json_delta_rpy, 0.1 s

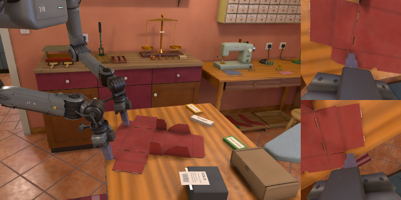R 339 -173 25, 21 0 -98, -2 -100 0, 0. L 344 103 25, 21 0 -98, -2 -100 0, 0. Base. Camera 596 -900 624, -12 90 -42, 99 14 2

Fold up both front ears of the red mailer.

{"right": {"position": {"x": 0.3, "y": 0.1, "z": -0.4}}, "left": {"position": {"x": -0.2, "y": 0.0, "z": -0.4}}}
